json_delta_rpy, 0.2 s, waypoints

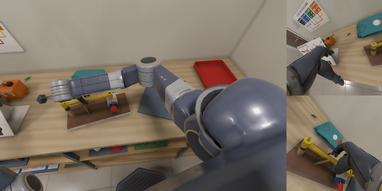R 573 -21 138, -2 -11 -99, 95 -32 1, 34, tips 15 22 125, 24 71 126, 7 71 126, -10 41 63, -22 39 57. L 572 265 259, 0 0 -100, -100 0 0, 96, tips 15 12 123, 21 -106 124, 4 -106 125, -13 -107 122, -28 -104 102. Base. Camera 95 -42 674, 49 -34 -80, -57 -82 0

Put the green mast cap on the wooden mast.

{"right": {"position": {"x": 0.1, "y": 0.0, "z": 0.1}, "grip": 0.36, "thumb": {"thumb_x": 0.1, "thumb_y": 0.1, "thumb_z": 0.0}, "index": {"index_x": 0.0, "index_y": 0.1, "index_z": 0.0}, "middle": {"middle_x": 0.0, "middle_y": 0.1, "middle_z": 0.0}, "ring": {"ring_x": -0.1, "ring_y": -0.5, "ring_z": 2.7}, "little": {"little_x": 0.0, "little_y": 0.0, "little_z": 2.0}}, "left": {"position": {"x": 0.0, "y": -0.1, "z": 0.0}}}
